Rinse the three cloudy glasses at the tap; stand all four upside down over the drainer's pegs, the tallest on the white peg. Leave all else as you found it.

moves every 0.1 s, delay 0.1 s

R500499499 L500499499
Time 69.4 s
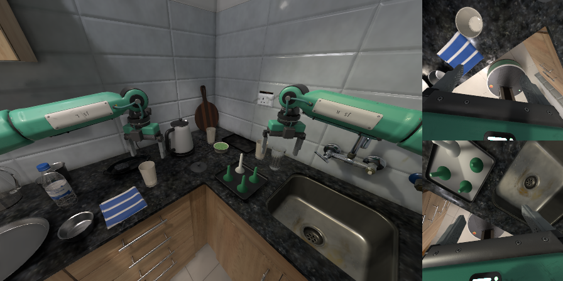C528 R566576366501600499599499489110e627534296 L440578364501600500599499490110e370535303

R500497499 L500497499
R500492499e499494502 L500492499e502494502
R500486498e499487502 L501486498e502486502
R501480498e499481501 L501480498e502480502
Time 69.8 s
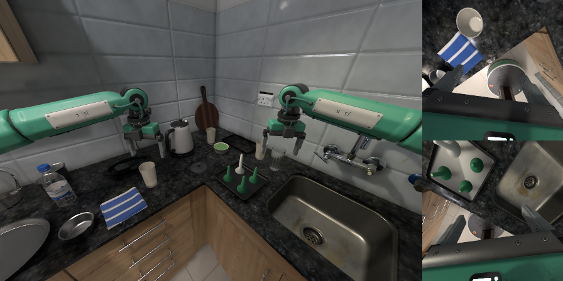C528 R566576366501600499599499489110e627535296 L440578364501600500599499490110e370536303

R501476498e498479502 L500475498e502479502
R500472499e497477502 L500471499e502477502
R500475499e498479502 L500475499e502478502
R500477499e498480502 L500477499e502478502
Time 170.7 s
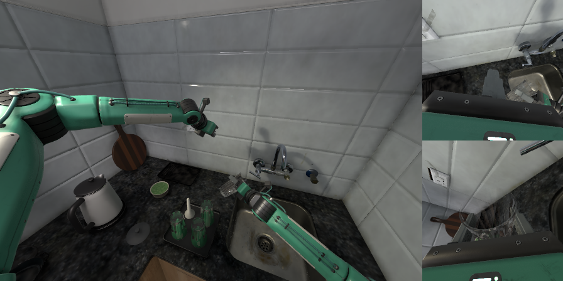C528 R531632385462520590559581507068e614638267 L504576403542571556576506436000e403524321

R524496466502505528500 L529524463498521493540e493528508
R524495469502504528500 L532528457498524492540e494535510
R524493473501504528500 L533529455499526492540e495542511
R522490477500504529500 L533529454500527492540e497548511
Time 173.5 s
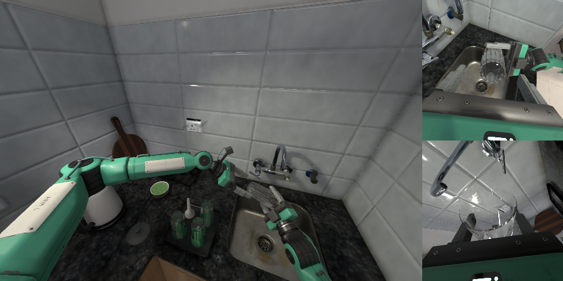C528 R559621359476485596449586501068e594658220 L539609355585551490490497401102e405574331

L521512497500500499500
L523513497
L520511497
L515508497501500499460e514504503
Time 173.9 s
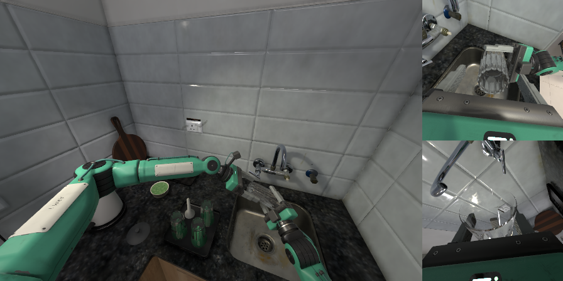C528 R559621359476485596449586501068e594658220 L548615354586550489490496401102e412578332

L508504497501499499460
L503501498500499500460
L500500499500500500472
hold
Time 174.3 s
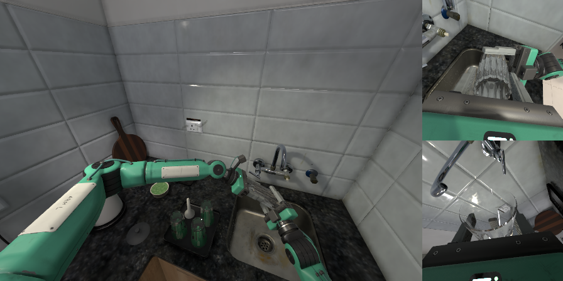C528 R559621359477485596449586501068e594659220 L552617353586550490490497401062e416578333

hold
hold
hold
R499498498500500500540
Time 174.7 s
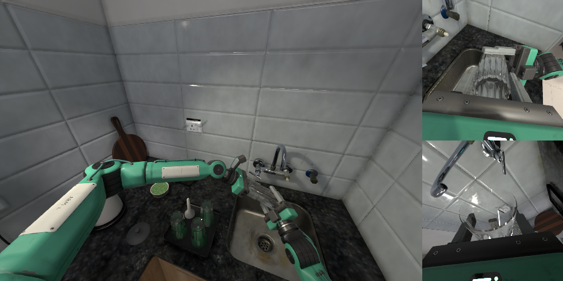C528 R559622359477485596449586501068e594659220 L552617353586550490490497401062e416579333

R499498498500500500540
R499499499500499500534
hold
hold
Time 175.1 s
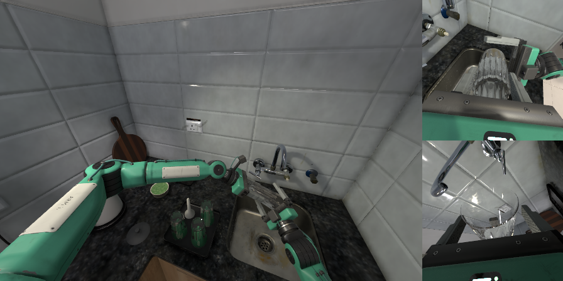C528 R559621359476485596449586501110e594658221 L552618353586550490490497401062e416579333

hold
R500499497
R500500494
R502501487 L497496499
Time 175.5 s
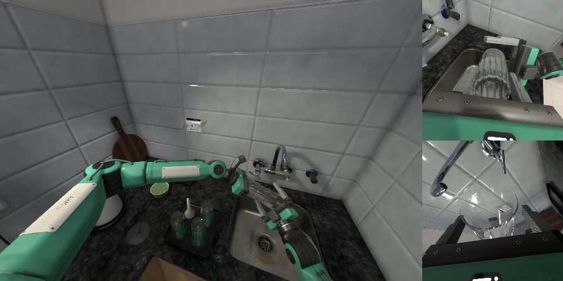C528 R559621359476485596449586501110e595658220 L552618353586550490490497401062e416579333

R504502478 L493494499
R505500475499501497500e507496478 L485490500
R504496478498502493500e509495483 L474485501500500500500
R501488490496503487500 L463483503500501503500
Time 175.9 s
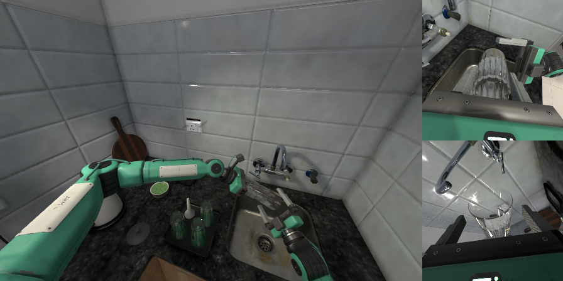C528 R560622353476485596449586500110e597657212 L550616354586550490490497401062e413578333

R497480506493504480500 L455485505501502508500
R495473519491505475500 L449491508502503514500e475475493
R496469525490505473500 L446498509503504519500e477466493
R497467525490504471500 L443503508504505523500
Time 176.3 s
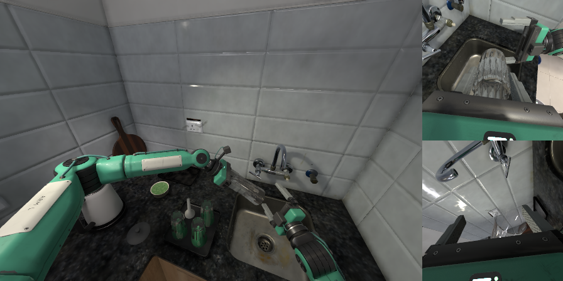C528 R561615353480501598475597494110e602656222 L531610356579560489488497401062e401570330

R498468523489504470500e524474578 L442504508505504526500
R499469520489503472500e520468575 L442503508505503527500
R500471516489502474500e515466568 L442503508505503527500
R500475512490501477500e509468556 L442504508506503527500
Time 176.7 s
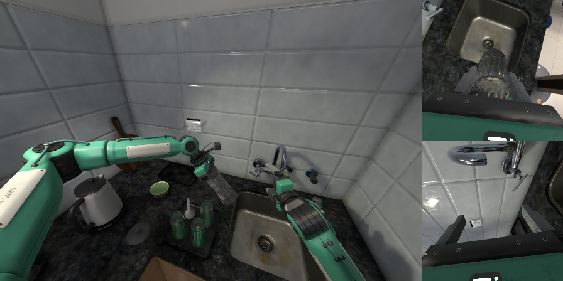C528 R559603362489520597513597482110e611646253 L509612360556582489484498401062e394555326

R500480509493501482500e505473542 L443503509506502526500
R500487505495501489500 L449502508506501524500
R501493502497500494500 L457501506505501521500
R501496501 L469500504504500515500e504487499
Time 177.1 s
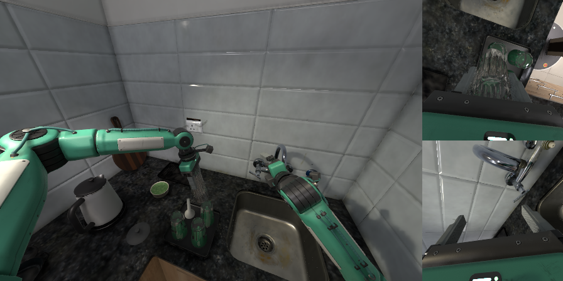C528 R559593368499533594542586470110e614635272 L485614363521598495481499402062e392545323

R501498499500500499500 L480500502503500510500
L489499501502500506500
hold
hold
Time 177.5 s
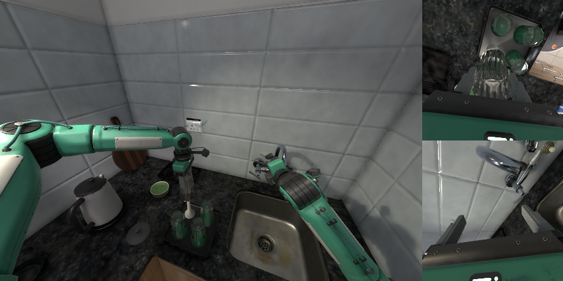C528 R559592369501535594545583468110e614634274 L473614365501600500480500402062e392540322

hold
R500499499
hold
hold
